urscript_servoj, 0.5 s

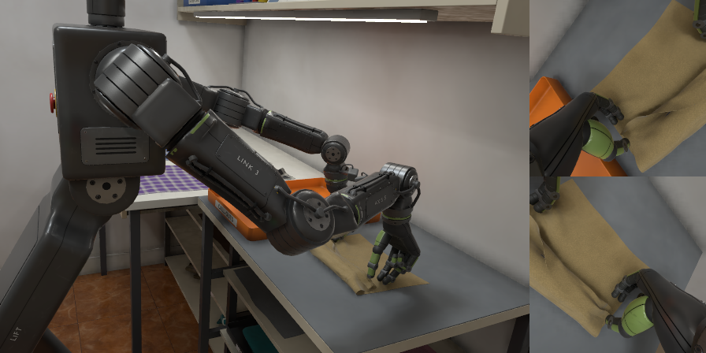R joints 47 19 -37 64 35 -88 13, 553 -207 830, -46 -9 -89, 88 12 -46, 30, tips 15 24 125, 23 70 125, 7 69 125, -10 40 66, -22 39 59. L joints 70 2 -87 42 70 -69 33, 568 24 826, -46 8 -88, -87 14 47, 32, tips 15 -25 125, 24 -72 126, 7 -71 126, -10 -40 66, -21 -39 59. Torso joints 470. Base. Camera -67 -891 1318, 41 86 -30, 91 -41 7
servoj([0.8193, 0.3379, -0.6452, 1.1238, 0.6146, -1.5393, 0.2225]) # right
rq_move(174) # right
set_thumb([0.015, 0.024, 0.125]) # right
set_index([0.023, 0.070, 0.125]) # right
set_middle([0.007, 0.069, 0.125]) # right
set_ring([-0.010, 0.040, 0.066]) # right
set_little([-0.022, 0.039, 0.059]) # right
servoj([1.2257, 0.0381, -1.5247, 0.7354, 1.2159, -1.2055, 0.5844]) # left
rq_move(170) # left
set_thumb([0.015, -0.025, 0.125]) # left
set_index([0.024, -0.072, 0.126]) # left
set_middle([0.007, -0.071, 0.126]) # left
set_ring([-0.010, -0.040, 0.066]) # left
set_little([-0.021, -0.039, 0.059]) # left
set_torso([0.470])
set_base([0.000, 0.000, 0.0000])

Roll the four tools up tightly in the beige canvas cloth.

servoj([0.8071, 0.3798, -0.6175, 1.2152, 0.6192, -1.5303, 0.2332]) # right
rq_move(173) # right
set_thumb([0.015, 0.025, 0.125]) # right
set_middle([0.006, 0.069, 0.125]) # right
set_ring([-0.010, 0.040, 0.065]) # right
set_little([-0.021, 0.039, 0.059]) # right
servoj([1.2745, 0.1398, -1.5821, 0.9167, 1.2081, -1.1598, 0.6784]) # left
rq_move(175) # left
set_thumb([0.015, -0.024, 0.124]) # left
set_index([0.024, -0.069, 0.126]) # left
set_middle([0.006, -0.070, 0.126]) # left
set_torso([0.469])
